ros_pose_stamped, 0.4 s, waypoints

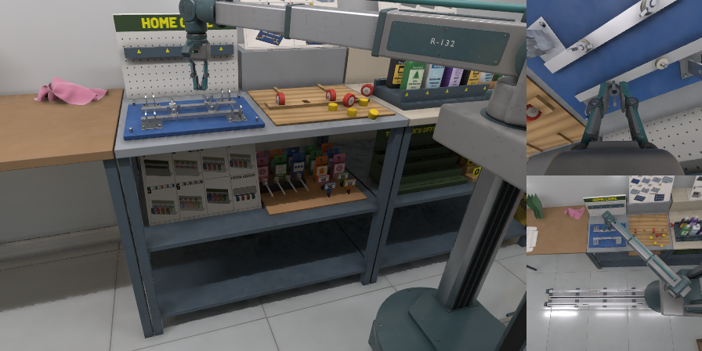R 649 -646 902, 0 0 -100, 92 -40 0, 17. Base. Camera 744 518 1202, -23 -84 -49, -97 25 1
pose: {position: {x: 0.6489, y: -0.6460, z: 0.9022}, orientation: {x: -0.836, y: -0.549, z: -0.001, w: 0.002}}
gripper: {position: 0.0169}
base: {forward: 0.0000, left: 0.0000, turn_left: 0.000}

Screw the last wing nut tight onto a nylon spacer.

pose: {position: {x: 0.7424, y: -0.6619, z: 0.8849}, orientation: {x: -0.788, y: -0.616, z: -0.002, w: 0.000}}
gripper: {position: 0.0000}
base: {forward: 0.0001, left: 0.0000, turn_left: 0.001}
